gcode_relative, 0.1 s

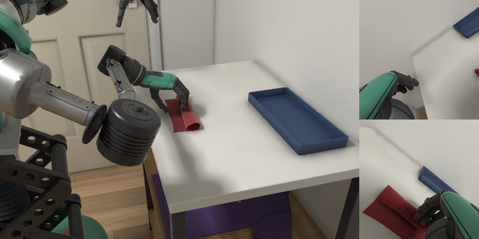R 482 -32 28, 28 -4 -96, 95 -12 28, 30, tips 15 24 124, 21 69 125, 4 69 125, -13 70 122, -28 72 109. L 450 211 218, 0 0 -100, -100 0 0, 96, tips 15 12 123, 21 -106 124, 4 -106 125, -12 -107 122, -28 -104 102. Base. Camera 229 -871 490, 27 82 -50, 94 -33 -3

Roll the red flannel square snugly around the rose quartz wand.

T1 G91 G1 X5.4 Y-0.7 Z3.7 A0.0 B0.0 C0.0 S29.6
